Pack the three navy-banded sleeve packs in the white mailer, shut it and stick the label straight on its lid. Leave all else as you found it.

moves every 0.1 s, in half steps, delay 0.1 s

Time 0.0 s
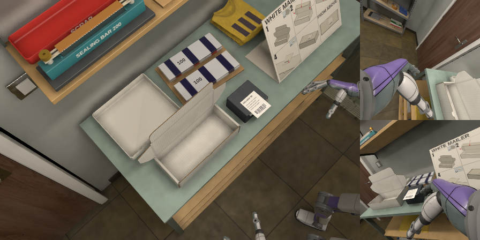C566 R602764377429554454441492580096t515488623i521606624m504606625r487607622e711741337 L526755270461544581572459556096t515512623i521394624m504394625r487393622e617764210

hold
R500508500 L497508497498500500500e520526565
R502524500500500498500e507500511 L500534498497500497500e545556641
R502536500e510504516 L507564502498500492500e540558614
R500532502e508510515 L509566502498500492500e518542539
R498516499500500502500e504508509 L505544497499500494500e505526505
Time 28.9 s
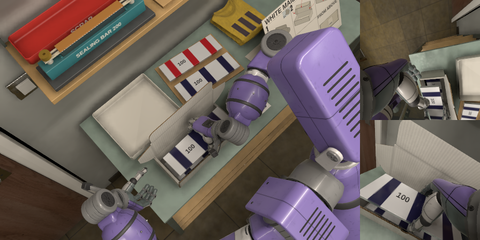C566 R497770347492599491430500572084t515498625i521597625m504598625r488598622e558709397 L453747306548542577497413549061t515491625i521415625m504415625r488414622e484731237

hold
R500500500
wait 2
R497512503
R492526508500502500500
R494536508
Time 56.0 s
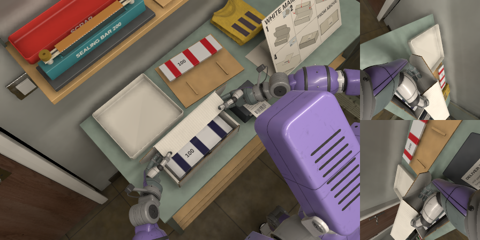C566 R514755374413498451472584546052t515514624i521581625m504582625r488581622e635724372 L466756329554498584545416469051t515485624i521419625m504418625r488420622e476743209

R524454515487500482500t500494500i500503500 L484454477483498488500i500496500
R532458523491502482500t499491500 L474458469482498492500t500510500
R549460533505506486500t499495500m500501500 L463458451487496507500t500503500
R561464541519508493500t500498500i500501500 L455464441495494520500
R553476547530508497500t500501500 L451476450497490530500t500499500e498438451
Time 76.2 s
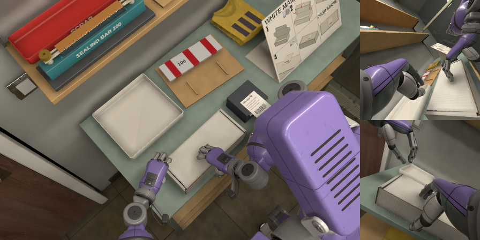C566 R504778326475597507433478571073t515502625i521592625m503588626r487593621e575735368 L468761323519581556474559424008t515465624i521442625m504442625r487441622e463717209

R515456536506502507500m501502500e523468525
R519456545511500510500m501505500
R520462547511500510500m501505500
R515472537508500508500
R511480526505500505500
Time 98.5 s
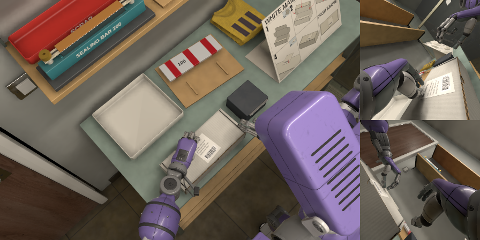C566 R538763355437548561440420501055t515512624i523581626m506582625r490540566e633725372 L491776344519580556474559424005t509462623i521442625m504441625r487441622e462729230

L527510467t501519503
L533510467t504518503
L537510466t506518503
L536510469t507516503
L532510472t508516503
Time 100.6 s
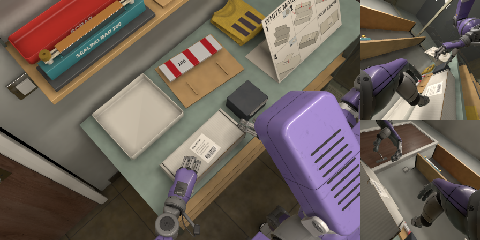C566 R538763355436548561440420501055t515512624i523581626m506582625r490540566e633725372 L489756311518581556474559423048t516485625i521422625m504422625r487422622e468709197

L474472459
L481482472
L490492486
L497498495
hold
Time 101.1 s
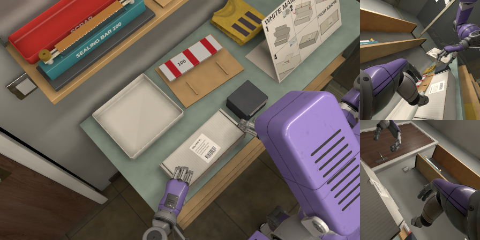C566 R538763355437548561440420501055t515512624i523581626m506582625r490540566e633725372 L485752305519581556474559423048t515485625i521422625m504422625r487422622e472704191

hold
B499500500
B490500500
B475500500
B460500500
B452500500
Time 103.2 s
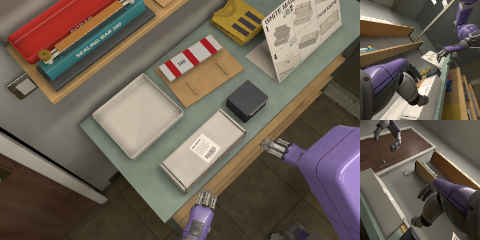C566 R556763337437548561440420501055t515512624i523581626m506582625r490540566e650725354 L503752286519581556474559423048t515485625i521422625m504422625r487422622e489704172

hold
hold
hold
hold
hold
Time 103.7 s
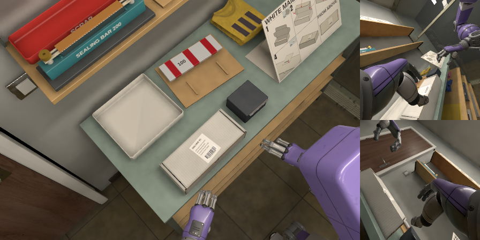C566 R556763337437548561440420501055t515512624i523581626m506582625r490540566e650725354 L503752286519581556474559423048t515485625i521422625m504422625r487422622e489704172

done
